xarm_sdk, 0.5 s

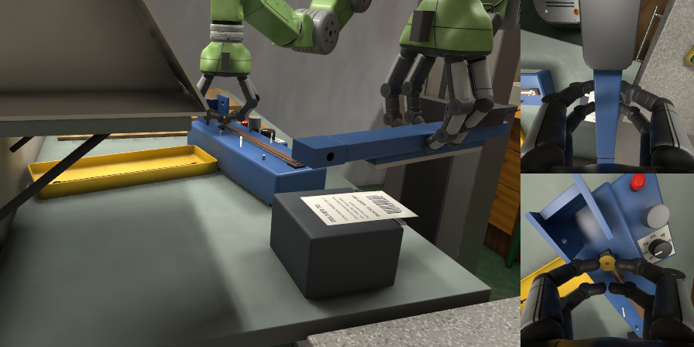R 533 -21 77, 1 2 -100, -87 48 0, 17, tips 19 -16 130, 18 17 129, -18 9 128, -18 -9 128. L 483 396 160, 0 0 -100, 1 100 0, 29, tips 19 22 146, 18 -23 146, -18 -23 146, -18 22 146. Base. Camera 926 732 292, -50 -79 -35, -85 52 5
right.set_servo_cartesian([532.5, -21.0, 77.2, -179.9, 1.6, -119.0])
right.set_gripper_position(117)
right.move_thumb(18.5, -16.1, 130.1)
right.move_index(18.4, 17.4, 129.3)
right.move_middle(-18.4, 8.7, 128.0)
right.move_ring(-18.4, -9.3, 128.1)
left.set_servo_cartesian([483.0, 395.7, 159.9, -179.9, 0.1, 179.6])
left.set_gripper_position(195)
left.move_thumb(19.1, 22.2, 145.8)
left.move_index(18.4, -22.6, 145.6)
left.move_middle(-18.4, -22.5, 145.6)
left.move_ring(-18.4, 22.3, 145.9)
base.move(0.0, 0.0, 0.0)

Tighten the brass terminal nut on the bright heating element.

right.set_servo_cartesian([513.1, -22.1, 76.6, -179.8, 1.8, -56.8])
right.set_gripper_position(98)
right.move_thumb(18.5, -15.0, 130.2)
right.move_index(18.4, 14.8, 130.4)
right.move_middle(-18.4, 13.6, 130.1)
right.move_ring(-18.4, -14.2, 130.1)
left.set_servo_cartesian([482.7, 395.7, 161.1, -179.9, 0.1, 179.6])
left.set_gripper_position(96)
left.move_thumb(19.2, -10.7, 128.8)
left.move_index(17.4, 23.5, 117.6)
left.move_middle(-19.4, 23.4, 117.6)
left.move_ring(-19.4, -23.7, 116.9)
base.move(0.1, 0.0, 0.0)
